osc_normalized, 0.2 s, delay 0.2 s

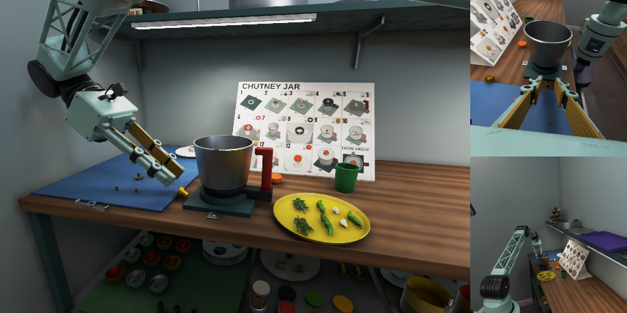R 841 -147 64, -72 -29 -63, -37 93 0, 35. Camera 416 180 266, 55 -78 -30, -81 -58 1

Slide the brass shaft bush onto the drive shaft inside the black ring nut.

[-0.014, -0.002, -0.020, 0.000, 0.000, 0.000, 0.61]
